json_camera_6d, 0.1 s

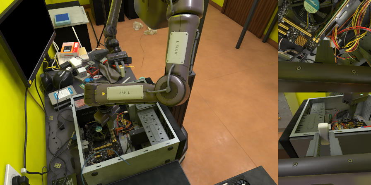R -91 -116 1078, 33 80 -50, -94 24 -23, 18. L -130 155 938, 9 71 70, 62 -59 52, 0. Base. Camera 901, 0 -70 -72
{"right": {"position": [-0.091, -0.116, 1.078], "rotation": [0.063, -0.542, -0.838, -0.943, 0.243, -0.228], "gripper": 0.018}, "left": {"position": [-0.130, 0.155, 0.938], "rotation": [-0.782, -0.385, 0.491, 0.617, -0.592, 0.518], "gripper": 0.000}, "base": [0.000, 0.000, 0.000]}

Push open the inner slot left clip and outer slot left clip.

{"right": {"position": [-0.091, -0.116, 1.078], "rotation": [0.063, -0.542, -0.838, -0.943, 0.243, -0.228], "gripper": 0.009}, "left": {"position": [-0.125, 0.176, 0.930], "rotation": [-0.592, -0.410, 0.694, 0.792, -0.454, 0.407], "gripper": 0.000}, "base": [0.000, 0.000, 0.000]}
